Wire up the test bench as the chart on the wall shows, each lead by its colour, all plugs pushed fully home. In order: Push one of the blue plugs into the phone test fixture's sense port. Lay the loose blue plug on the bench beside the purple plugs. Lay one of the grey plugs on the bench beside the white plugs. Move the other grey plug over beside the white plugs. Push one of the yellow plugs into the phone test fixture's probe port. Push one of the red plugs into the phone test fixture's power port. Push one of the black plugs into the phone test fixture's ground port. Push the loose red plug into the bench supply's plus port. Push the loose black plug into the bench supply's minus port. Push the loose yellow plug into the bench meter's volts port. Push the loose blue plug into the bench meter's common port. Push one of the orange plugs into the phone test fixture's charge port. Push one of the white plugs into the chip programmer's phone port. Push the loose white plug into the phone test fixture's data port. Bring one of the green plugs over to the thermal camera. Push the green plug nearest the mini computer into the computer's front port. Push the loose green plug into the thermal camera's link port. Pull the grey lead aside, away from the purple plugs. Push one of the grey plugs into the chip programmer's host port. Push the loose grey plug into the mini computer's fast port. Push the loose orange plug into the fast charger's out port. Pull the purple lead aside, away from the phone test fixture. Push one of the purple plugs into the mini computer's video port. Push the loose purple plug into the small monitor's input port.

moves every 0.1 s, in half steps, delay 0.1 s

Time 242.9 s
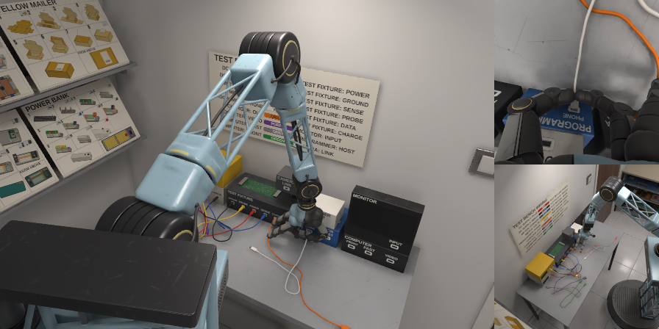C531 R557736511510598515406504532000t500485658i530626655m500506660r470626655e515561472

R500498506502502502500
R496498508502506504500
R494500508502508504500
R492500510502508504500
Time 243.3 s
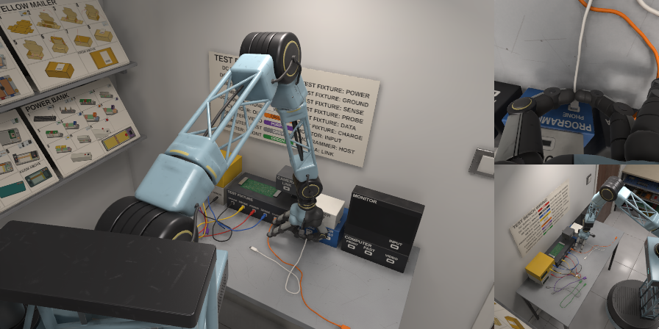C531 R557736512508598515407502536000t500485658i530626655m500506660r470626655e516561472

R494498510502508504500
R498498510502510504500
R500498510
R500498510502502502500
